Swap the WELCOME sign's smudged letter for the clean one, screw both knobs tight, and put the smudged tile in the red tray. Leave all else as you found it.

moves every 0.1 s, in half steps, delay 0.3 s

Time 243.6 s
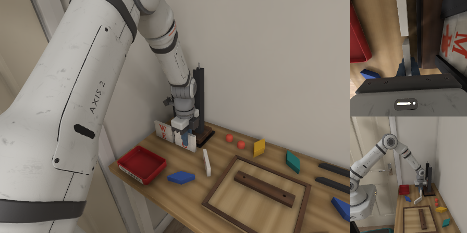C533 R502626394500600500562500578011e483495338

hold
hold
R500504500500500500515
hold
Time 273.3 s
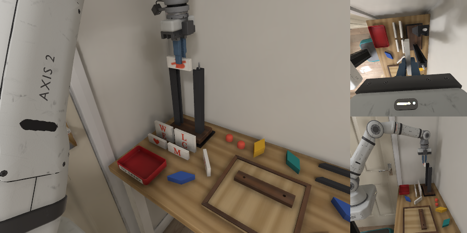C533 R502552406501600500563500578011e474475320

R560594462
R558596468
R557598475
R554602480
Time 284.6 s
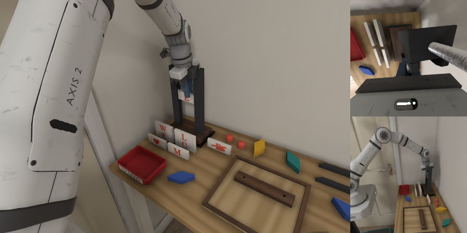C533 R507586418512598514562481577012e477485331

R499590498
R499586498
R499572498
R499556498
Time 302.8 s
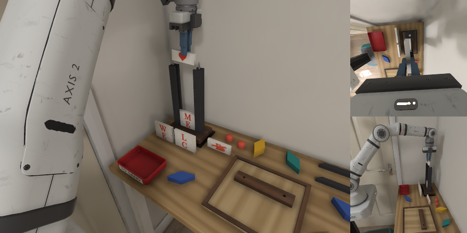C533 R507547417493600504562501578011e479482327

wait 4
R498504501
R498510501500502500500
R498514501
R502514499
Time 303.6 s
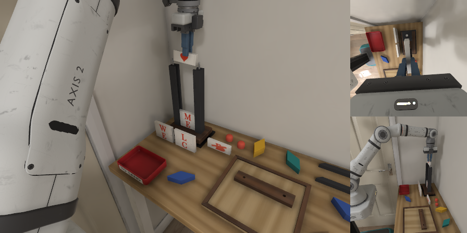C533 R508548418494600505562500578011e480483328

R503512497
R505510496
R503508497498500496500
R500510500495500493500
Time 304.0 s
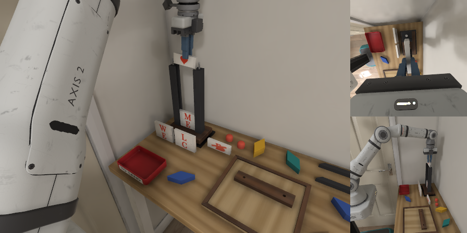C533 R508551418494600505563500578011e480483329

R498516501492500490500
R497520503492500490500
R498522501
R497530499
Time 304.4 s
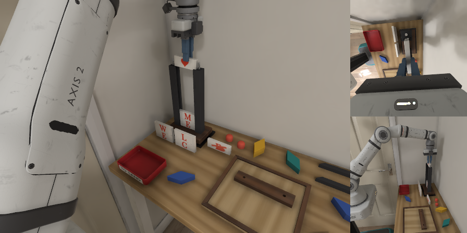C533 R508553418497600502563500578011e480484329

R499548498
R500568500
R500580500
R499580498
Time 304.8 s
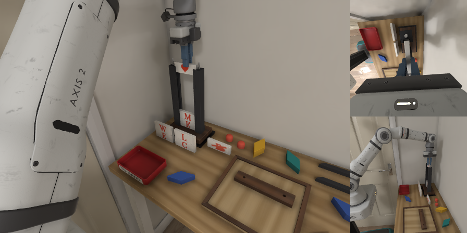C533 R508557418500600500563500578011e479485331

R497568499504500498500
R497556499507500495500
R499548498513500488500
R502544499517500484500
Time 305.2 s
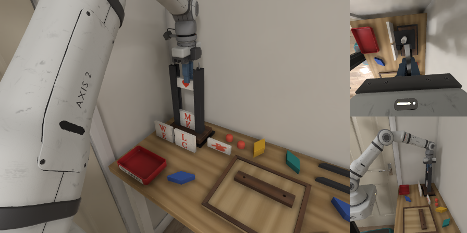C533 R508574418500600500563500578011e480488333

R502542499521500483500
R500546500521500483500
R500550500514500486500
R499554498505500491500
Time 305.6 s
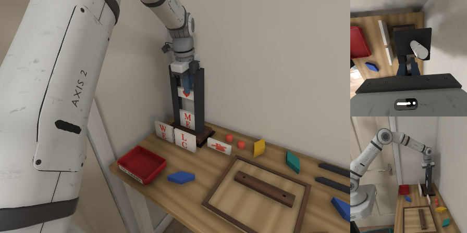C533 R507584418508599509562488577011e478487332

R499556498
R499546498502498499500
R500534500
R499528498
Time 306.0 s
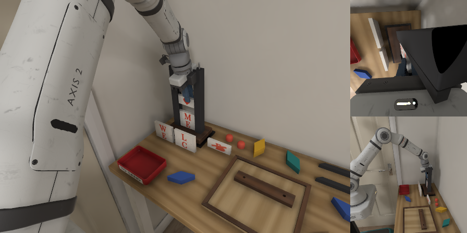C533 R508593418515597517561477576012e477486332

hold
R499512498
hold
hold
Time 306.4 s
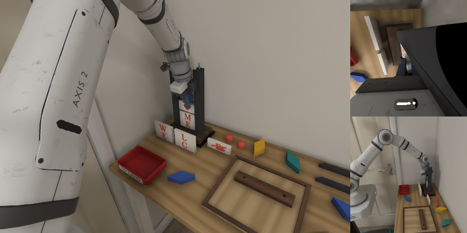C533 R508598418515597518561477576012e477488334

R499506498500500500514
hold
hold
hold
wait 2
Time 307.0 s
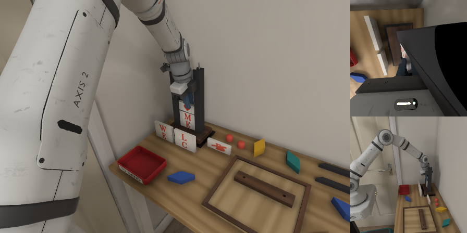C533 R508598418515597518561477576013e477488334

R500492500
R497480497
R489470489
R479468476
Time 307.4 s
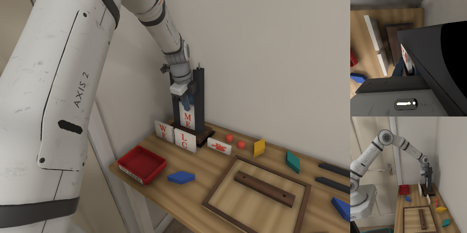C533 R507599418515597518561477576026e477488334

R467476457
R454490435496500502500
R460504423492500506500
R481516428484500513500
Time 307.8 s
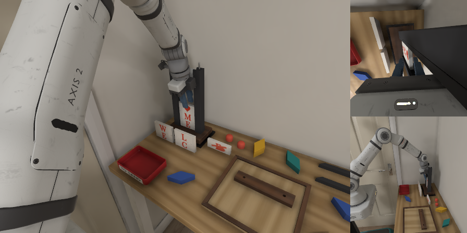C533 R506595417515597518561477576026e476485331

R506532441478500520500
R520548453476500521500
R519552466481500517500
R509546481
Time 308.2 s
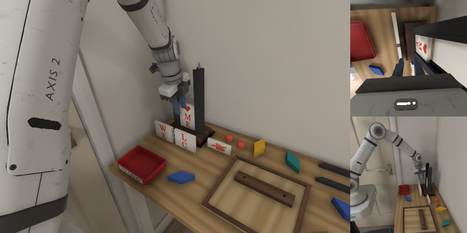C533 R499594402511599513562483577026e473478325

R503530492
hold
hold
hold
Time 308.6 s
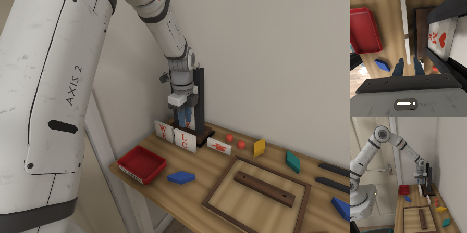C533 R502604395500600500563500578026e479483329

R500500500498500501500
hold
hold
hold
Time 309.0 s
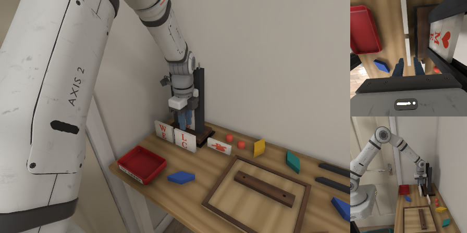C533 R502606394500600500563500578026e479484329

hold
R500512500
R500526500
R502546499
R502560499
